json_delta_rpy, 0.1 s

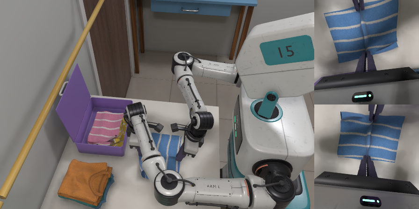R 335 11 15, 27 0 -96, -2 -100 0, 4. L 492 5 14, -4 0 -100, 2 100 0, 6. Base. Camera 340 662 1054, 9 -66 -74, -99 -13 0

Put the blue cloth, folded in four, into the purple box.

{"right": {"grip": 0.04}}
